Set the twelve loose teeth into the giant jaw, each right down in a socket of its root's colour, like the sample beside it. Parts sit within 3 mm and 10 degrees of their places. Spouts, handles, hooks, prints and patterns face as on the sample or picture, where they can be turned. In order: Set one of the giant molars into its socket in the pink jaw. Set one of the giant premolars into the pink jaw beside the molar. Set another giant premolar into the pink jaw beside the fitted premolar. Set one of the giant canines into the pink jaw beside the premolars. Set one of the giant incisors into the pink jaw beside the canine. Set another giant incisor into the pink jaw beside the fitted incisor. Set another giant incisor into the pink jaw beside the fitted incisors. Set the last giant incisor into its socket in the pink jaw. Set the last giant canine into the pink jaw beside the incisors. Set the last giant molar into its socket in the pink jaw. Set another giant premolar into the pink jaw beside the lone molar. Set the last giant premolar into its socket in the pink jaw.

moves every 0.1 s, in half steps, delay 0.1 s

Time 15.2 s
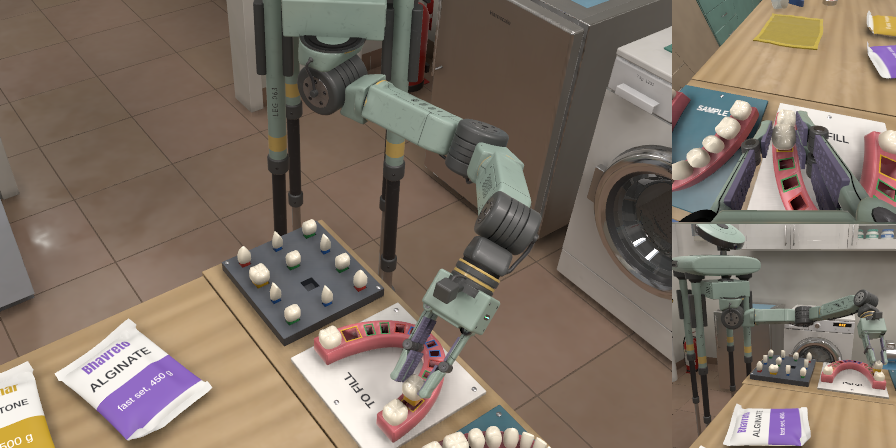C542 R527719412451567444426501567029e562708531

R500524500
R502526500
R502530498
R502528498
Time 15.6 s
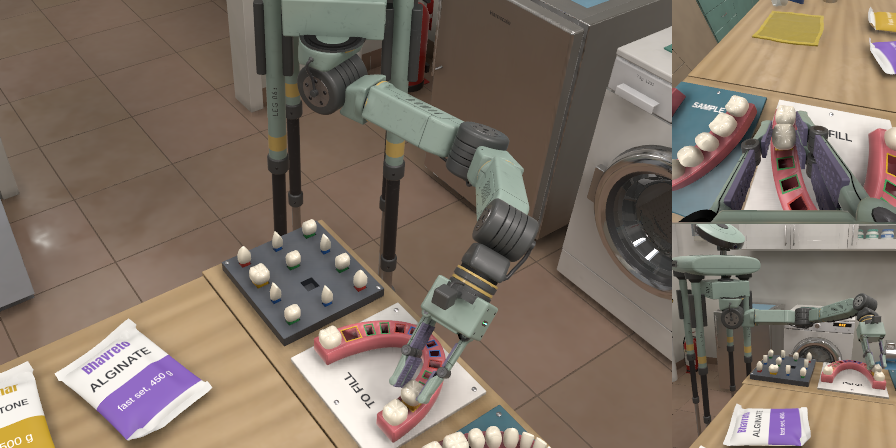C542 R527722412450566444426501567029e563711532

R502514498
R502502500
hold
R502500500
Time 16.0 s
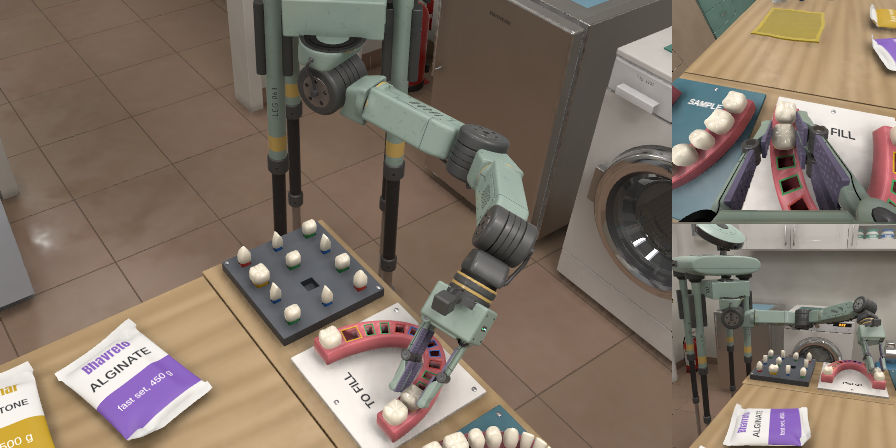C542 R527724412450566444426501567029e563712532

hold
hold
R502500500502500500511
hold
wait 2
